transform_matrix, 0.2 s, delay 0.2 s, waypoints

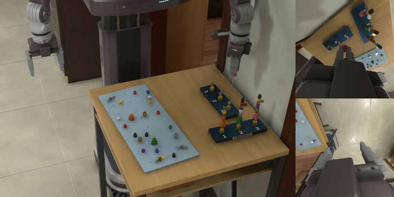R 315 -441 1025, 0 0 -100, 0 -100 0, 94. L 514 209 1006, 0 0 -100, 73 -68 0, 13. Camera 1735 -584 1937, -75 28 -60, 34 94 1
right matrix: 1.000 0.000 -0.001 0.315 0.000 -1.000 0.001 -0.441 -0.001 -0.001 -1.000 1.025; gripper: 0.094
left matrix: 0.678 0.735 -0.005 0.514 0.735 -0.678 -0.001 0.209 -0.004 -0.003 -1.000 1.006; gripper: 0.013

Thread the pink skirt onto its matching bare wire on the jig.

right matrix: 1.000 0.000 0.000 0.315 0.000 -1.000 0.000 -0.441 0.000 0.000 -1.000 1.025
left matrix: 0.681 0.732 -0.003 0.515 0.732 -0.681 0.005 0.209 0.002 -0.006 -1.000 1.000; gripper: 0.010
